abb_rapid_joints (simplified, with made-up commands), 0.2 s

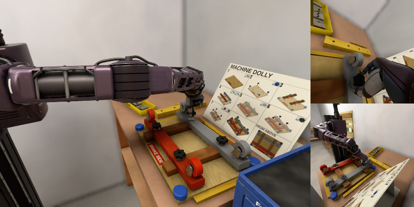R joints 89 24 -105 58 112 -42 -23, 647 -62 88, -1 0 -100, 66 75 0, 20, tips 12 17 104, 12 60 105, 6 38 53, -8 35 48, -18 34 43. Torso joints 646. Base. Camera 288 -640 435, 30 86 -41, 93 -36 -7
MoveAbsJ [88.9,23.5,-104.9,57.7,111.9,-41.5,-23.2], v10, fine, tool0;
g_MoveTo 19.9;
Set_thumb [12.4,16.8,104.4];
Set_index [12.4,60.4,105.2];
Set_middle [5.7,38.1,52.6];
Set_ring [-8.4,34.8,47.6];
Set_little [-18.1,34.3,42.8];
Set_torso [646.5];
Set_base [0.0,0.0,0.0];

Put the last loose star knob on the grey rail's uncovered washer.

MoveAbsJ [88.8,23.3,-104.8,57.3,111.8,-41.5,-23.6], v10, fine, tool0;
g_MoveTo 4.9;
Set_thumb [13.4,30.8,101.5];
Set_index [14.0,46.7,102.1];
Set_middle [5.8,38.2,52.5];
Set_ring [-8.5,35.0,47.5];
Set_little [-17.6,33.9,43.0];
Set_base [-0.1,-0.1,0.0];
